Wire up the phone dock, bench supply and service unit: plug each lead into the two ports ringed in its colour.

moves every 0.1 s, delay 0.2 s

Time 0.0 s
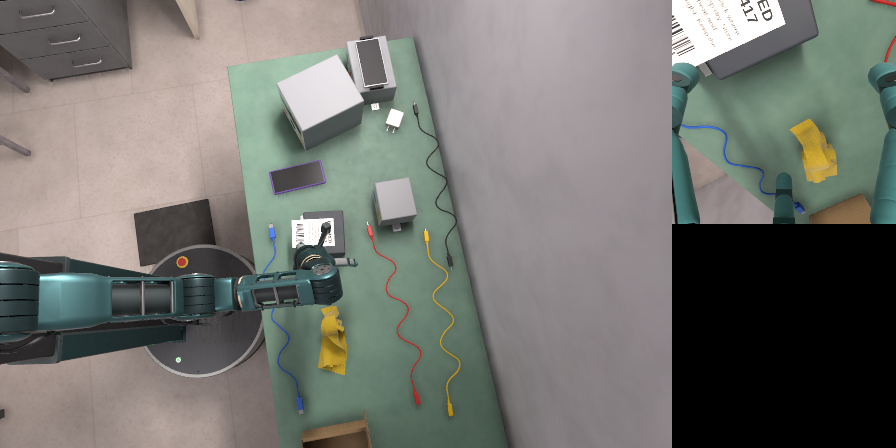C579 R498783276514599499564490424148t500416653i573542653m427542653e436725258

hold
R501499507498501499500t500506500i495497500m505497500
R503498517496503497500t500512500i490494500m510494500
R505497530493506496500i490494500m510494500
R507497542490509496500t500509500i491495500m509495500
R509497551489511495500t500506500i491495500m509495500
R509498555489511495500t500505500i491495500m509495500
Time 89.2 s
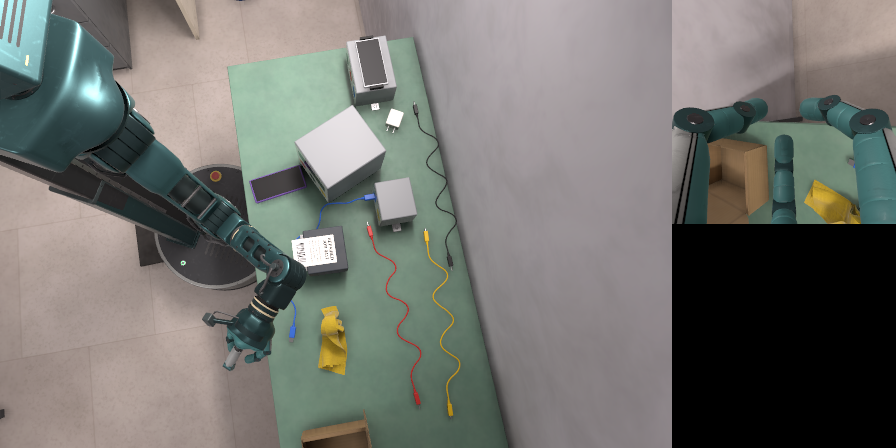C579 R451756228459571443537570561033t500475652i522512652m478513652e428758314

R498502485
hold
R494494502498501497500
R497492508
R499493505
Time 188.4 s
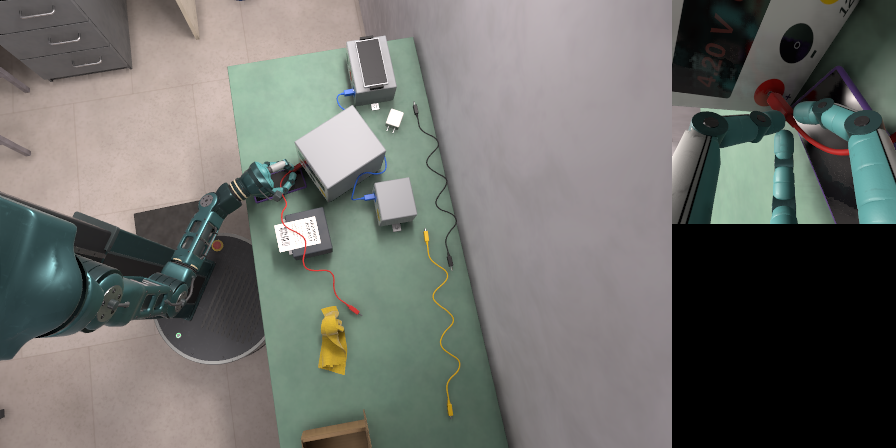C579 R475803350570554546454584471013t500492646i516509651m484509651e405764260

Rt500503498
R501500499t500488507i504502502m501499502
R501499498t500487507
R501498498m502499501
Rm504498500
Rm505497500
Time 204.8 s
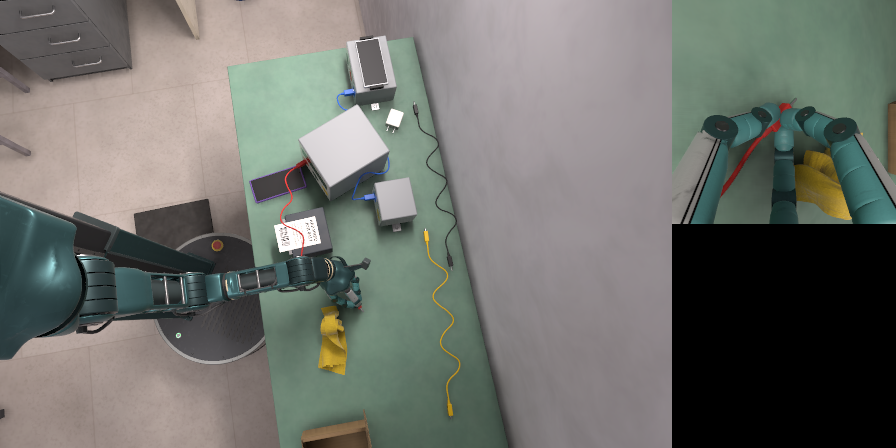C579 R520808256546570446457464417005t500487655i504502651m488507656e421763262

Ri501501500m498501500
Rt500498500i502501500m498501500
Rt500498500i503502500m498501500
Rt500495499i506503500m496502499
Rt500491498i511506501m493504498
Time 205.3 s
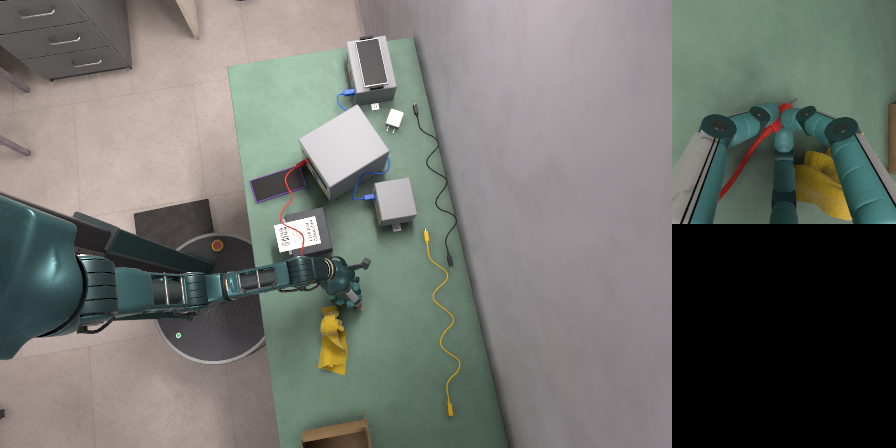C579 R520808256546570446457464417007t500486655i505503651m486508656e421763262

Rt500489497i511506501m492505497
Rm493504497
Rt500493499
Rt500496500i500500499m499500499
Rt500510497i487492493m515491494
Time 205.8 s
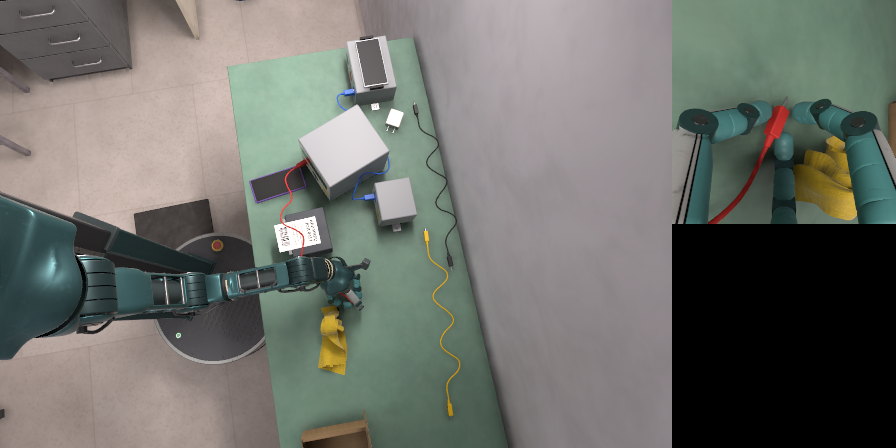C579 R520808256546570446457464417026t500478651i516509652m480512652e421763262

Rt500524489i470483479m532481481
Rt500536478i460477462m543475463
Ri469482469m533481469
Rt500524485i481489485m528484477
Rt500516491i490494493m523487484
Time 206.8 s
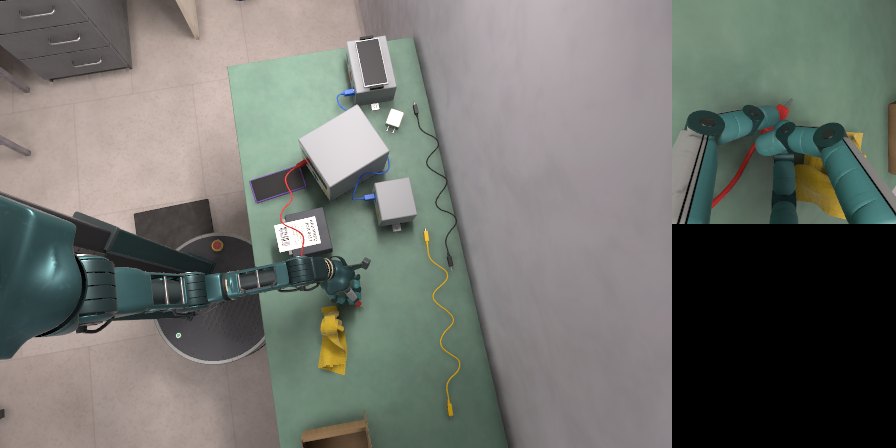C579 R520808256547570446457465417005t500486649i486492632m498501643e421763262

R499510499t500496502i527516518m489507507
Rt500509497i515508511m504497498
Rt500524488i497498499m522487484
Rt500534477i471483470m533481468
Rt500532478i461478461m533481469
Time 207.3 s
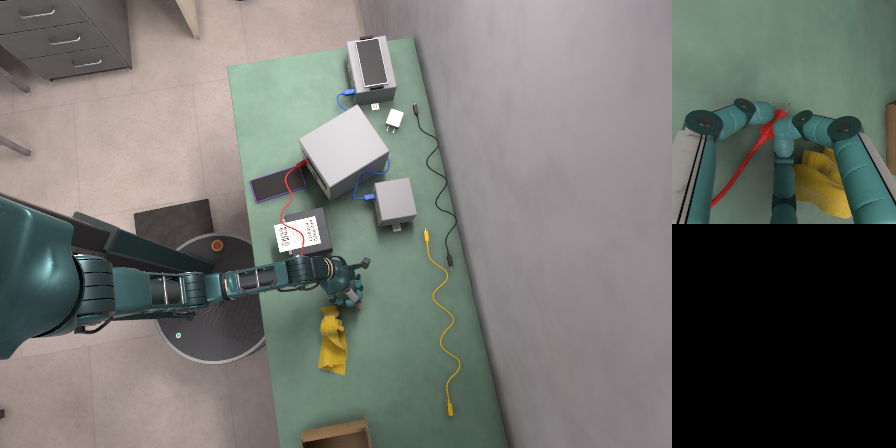C579 R520808256547569445457464417005t500483651i505503646m491505647e421763262

R498506498t500524485i466480471m528484478
Rt500518489i472484479m523487484
R499505498t500515490i475486481m520488486
R500501499t500506495i487492490m509495494
R500495500500500500500t500492502i505503500m493504503
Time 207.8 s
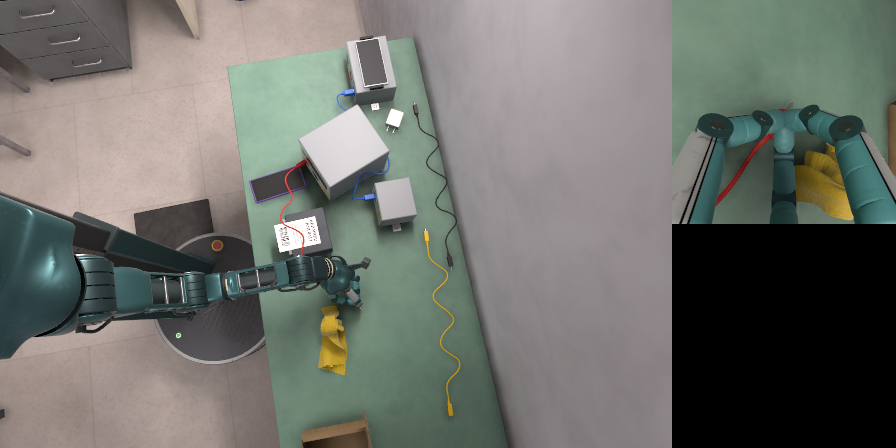C579 R520808256547570446457464417000t500493649i505503649m496502647e421763262

R498490503t500485504i514508503m484509506
R495487506t500486504m485509505
R491488509
R489490511i505503501
R490492510500500501500t500499500
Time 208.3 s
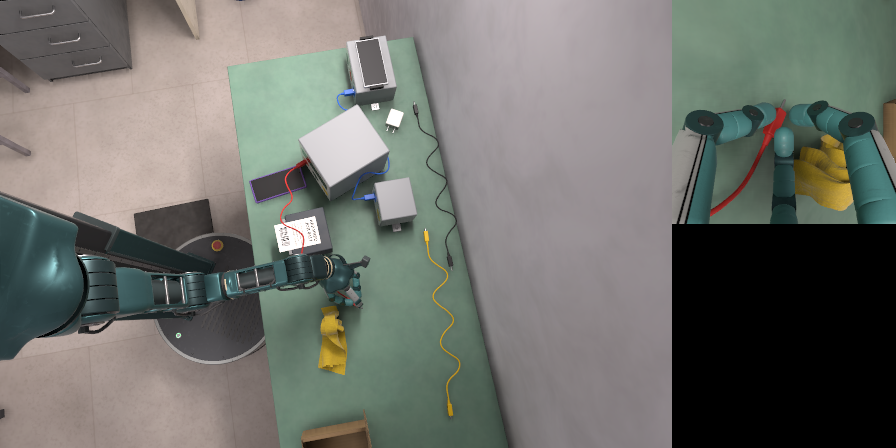C579 R519805258547570446457464417020t500480652i515509651m484509651e420763262

R492494508
hold
hold
R500500500
hold
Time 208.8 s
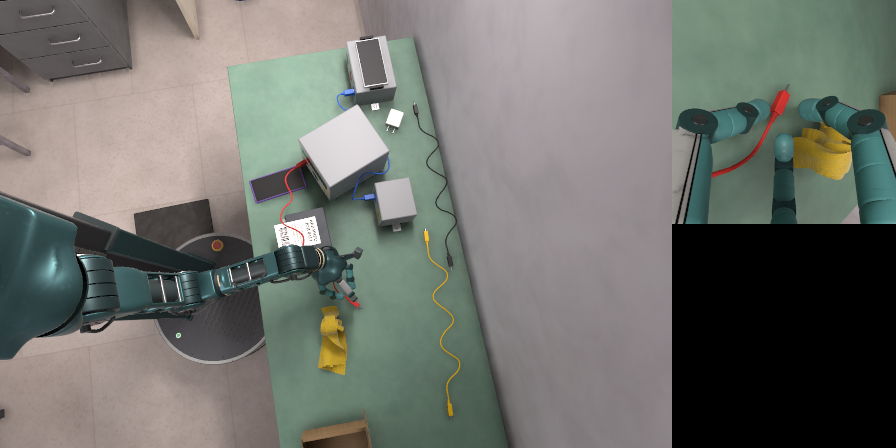C579 R515801262546570446457464417030t500477653i520512653m480512652e417763262

R500500499
R501501497501497501500
R502503495501493501500
R503503494501492501500
R503503494501491501500
R503503493502491502500
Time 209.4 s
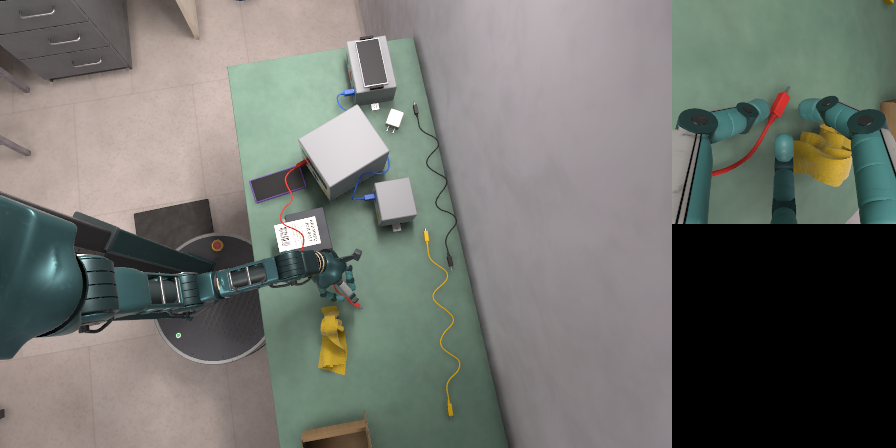C579 R515802261549571450463464414030t500477653i520512653m480512652e417763261

R503503493502491502500
R503503494501491501500
R503503494501491501500
R503503493501491502500
R503504494501492502500
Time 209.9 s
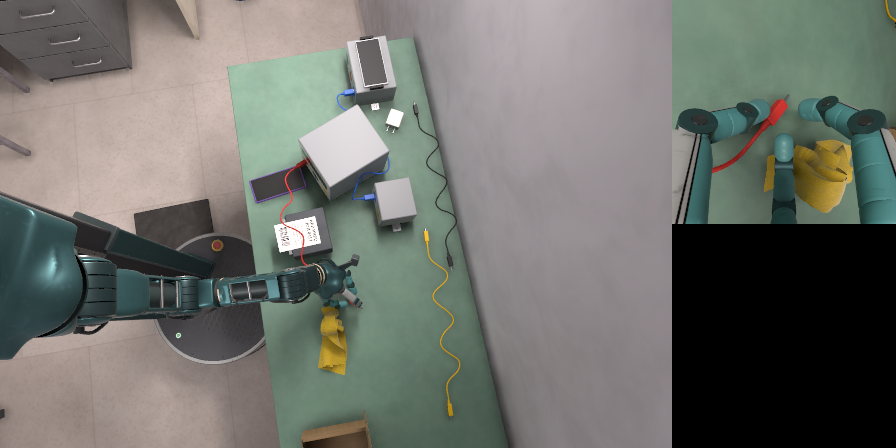C579 R517803258555574460479466408030t500477653i520512653m480512652e417763260

R502506496501494501500
R501508497501496500500
R501510499
R500511499
R500510500
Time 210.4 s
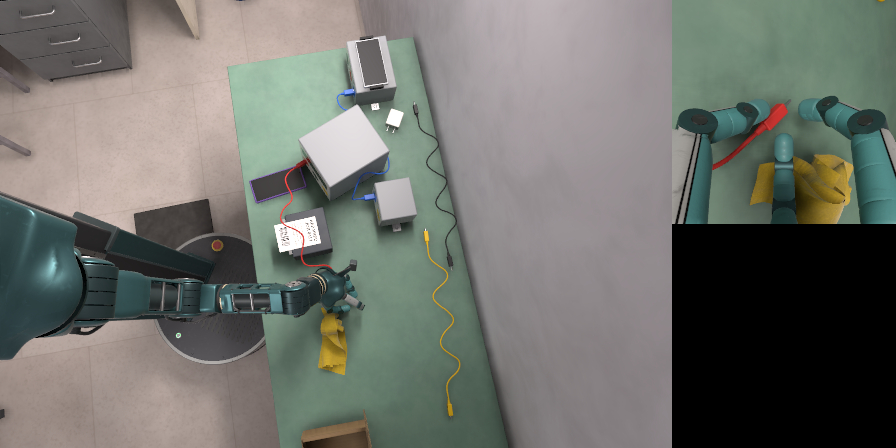C579 R518807255558575468490468406030t500477653i520512653m480512652e418763258

R499509500
R499509499
Rm500500501
hold
Rt500497502
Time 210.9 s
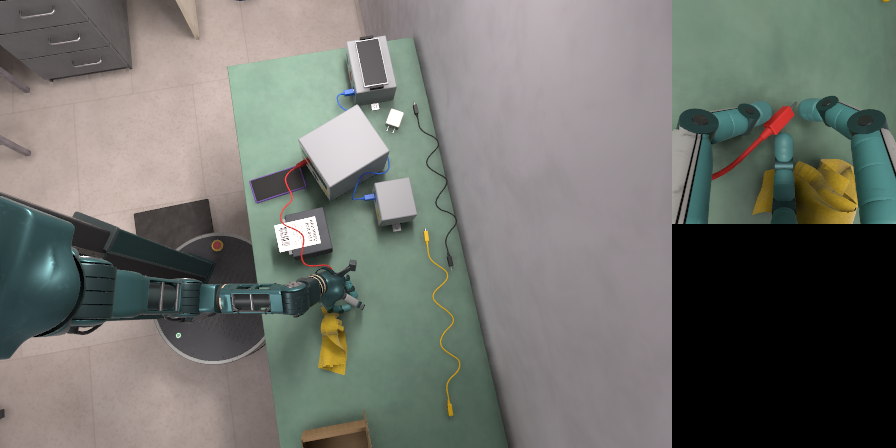C579 R519809256559574468490468406027t500479651i520512653m481511651e418763258

Rt500501501i496498500m502499501
Rt500502501m503498501
R498509497t500503501i496497500
Rt500502501i495497500m503498501
Rt500502502m503498501
Rt500501500i495497498m503498499
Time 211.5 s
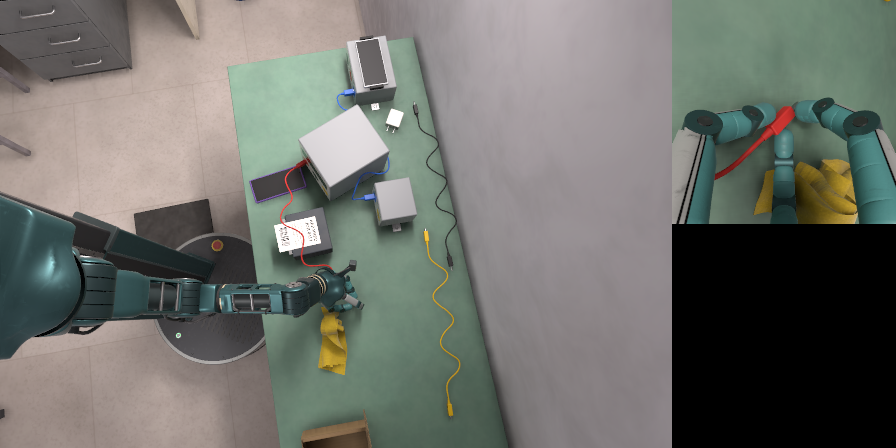C579 R519809256559575468490468406018t500484651i517510653m485508652e417763258

Rt500516491i477487484m522487485
Rt500529479i464479465m536479465
Rt500532475i464479462m540477458
Rt500533474m540477457
Rt500533473i469482469m540477456
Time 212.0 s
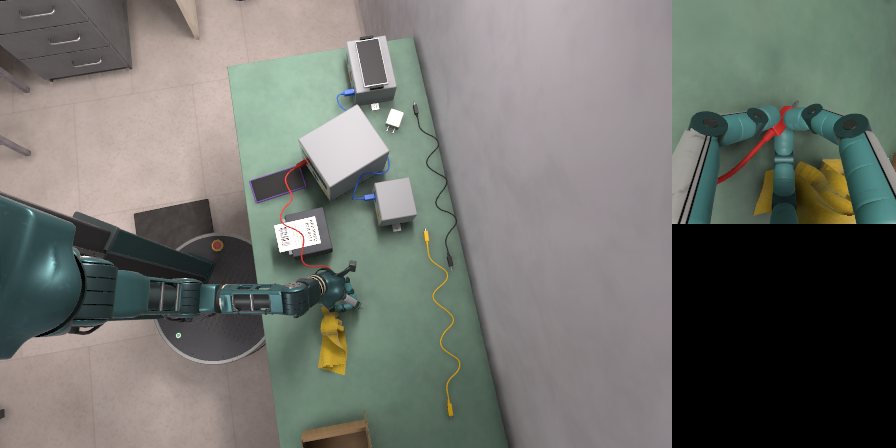C579 R519809255559575468490468406006t500487650i507504648m489506651e417763258

Rt500534473i476486479m540476455
Rt500534472i481489485m540476454
R500504499t500531476i494497498m539477459
R500499499t500530477i504502508m538477460
R500492499t500532477i502501506m540477460
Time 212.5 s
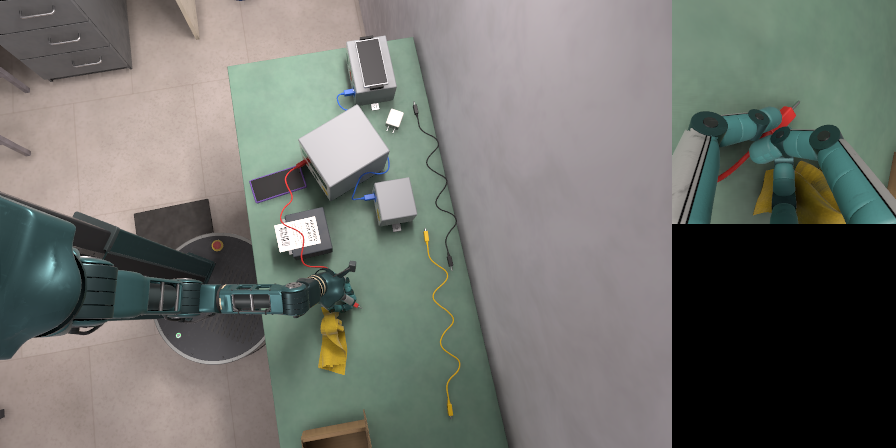C579 R518810255558575468490467406015t500488649i480488624m489506650e417763258

R501484500t500531478i502501505m538478463
R502481501t500528483i504503507m535480471
R501482501t500524487i508505510m531482478
R500486500t500520490i511507513m526485484
R500492500t500516493i514508514m520488490
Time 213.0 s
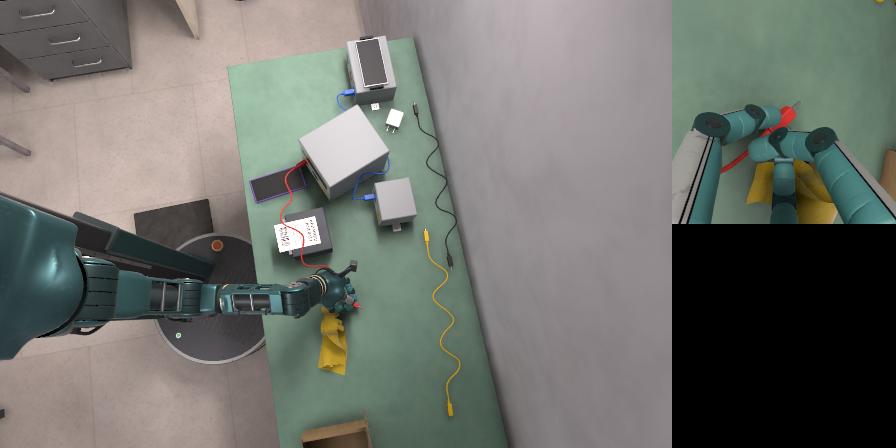C579 R519805255557575468490468406015t500488651i480489629m489506650e418763258

Rt500511496i516509515m513492495
Rt500509497i516509514m510494497
Ri513507510m510494496
Rt500509496m510494495
Rt500509496i507504504m510495495
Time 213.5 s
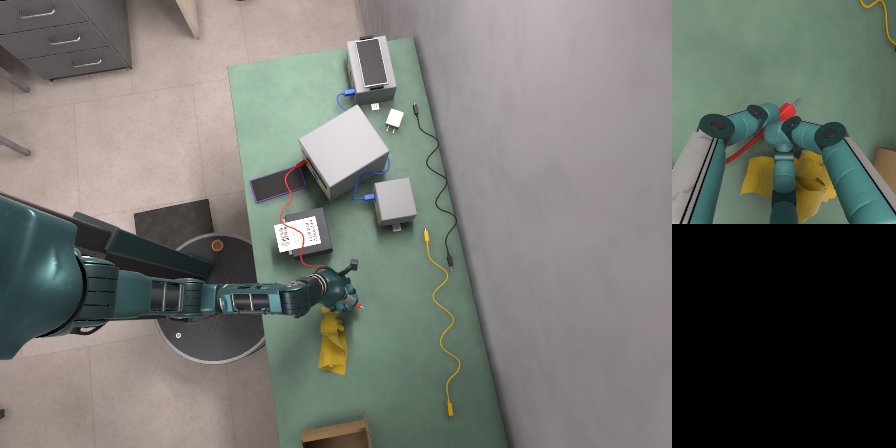C579 R519801255557575468490468406007t500486655i492495642m488507655e419763258

Rt500508496m509496495
Rt500507497i504502503m508497496
Ri504502503m508496496
R499496502500501500500
R497488505499502499500t500506498m508496497
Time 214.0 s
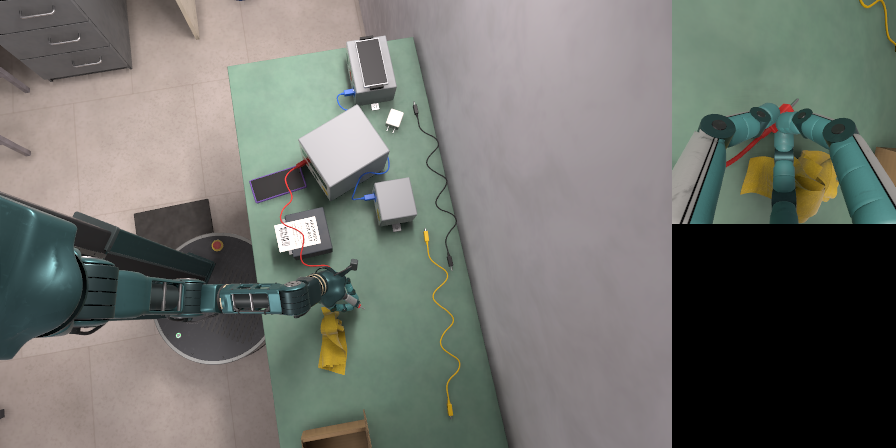C579 R519801255557575468490468406003t500487654i501501649m488507655e419763258

R493478510498503498500i502501501m508496497
R490469515497505497500m508496497
R487464519496506496500m508496496
R484461522496506495500m508496496
R481462525496507495500m508496496
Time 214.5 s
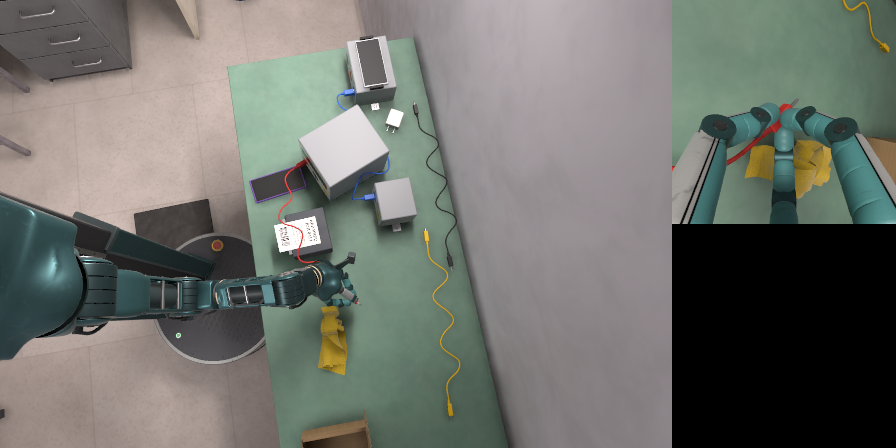C579 R516792259558573463485465407005t500487655i505503651m487507655e417763260

R479464527496507495500m508496496
R478466528496506495500m508496496
R477467528496506495500m508496496
R477468529497506495500m508496496
R476469530497506495500m508496496
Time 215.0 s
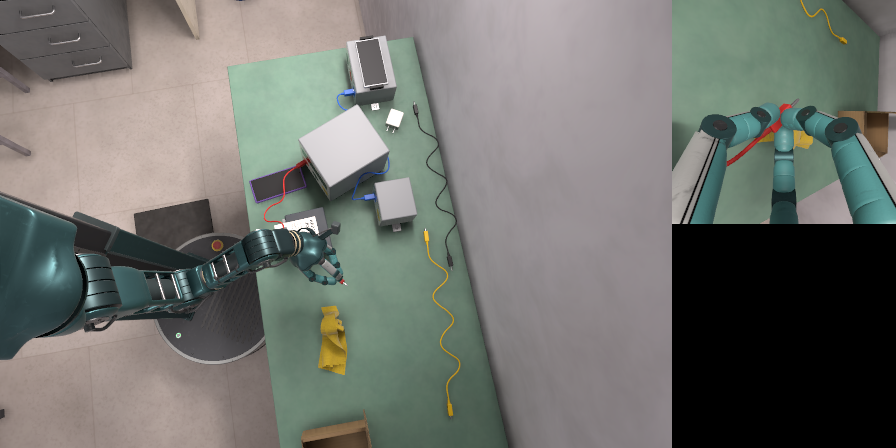C579 R506772273559564451471461413006t500487655i505503651m488507655e416763264

R477471528496506496500m508496496
R479473525496505497500
R483478520497504497500
R487484515498504497500
R492490509
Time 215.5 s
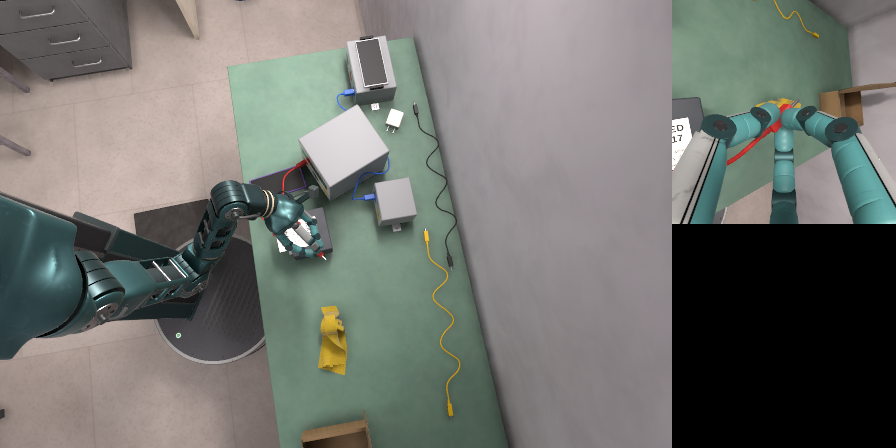C579 R494755288558556441459458419006t500487655i505503651m488507655e419762274

hold
R500499500
hold
hold
B500500503
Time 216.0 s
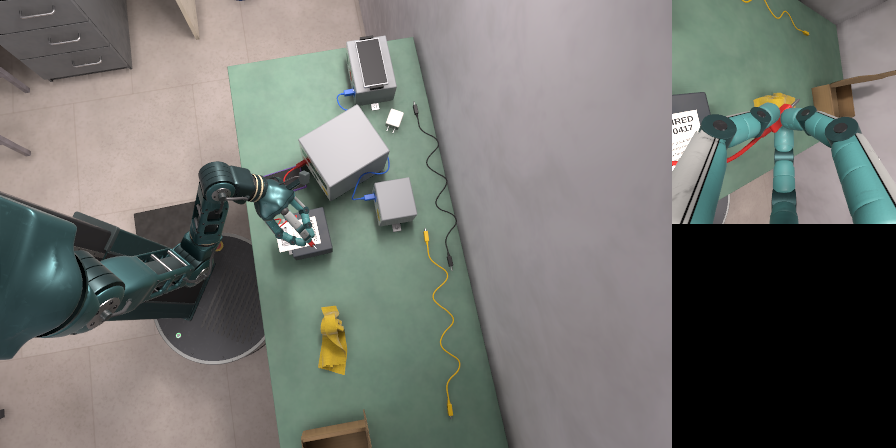C579 R490750292558553438455458421006t500487655i505503651m488507655e421760279

B500500514
B500500529
R500500501 B500500545
B500500556
R499500502 B500500565
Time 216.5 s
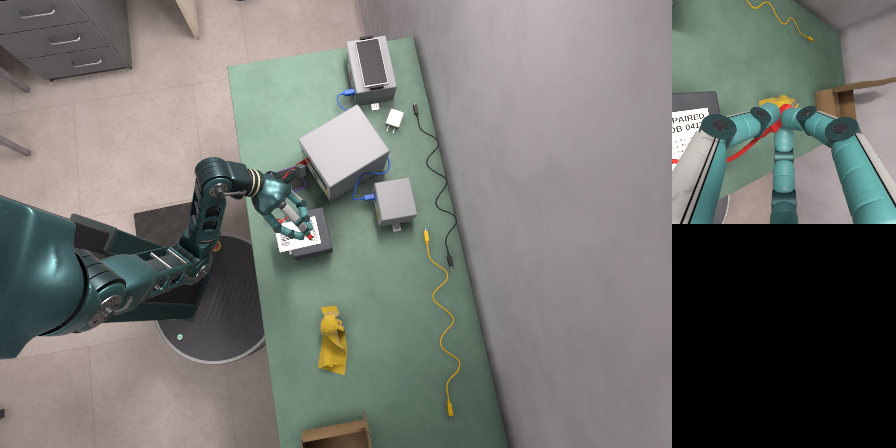C579 R489750298561553441459458419006t500487655i505503651m488507655e420760280

B500500571
B500500573
B500500572
B500500568
B500500559
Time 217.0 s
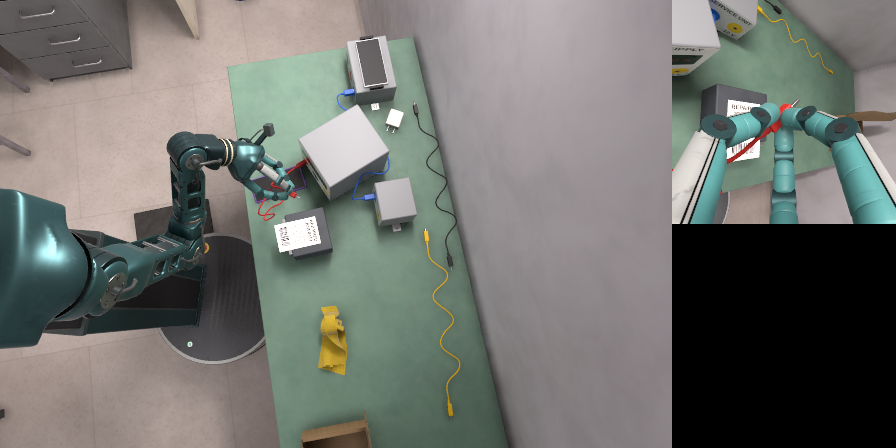C579 R477750323574553459481458412006t500487655i505503651m488507655e416760288

B500500548
R501500499 B500500536
B500500521
B501500509
R501500499 B507500511
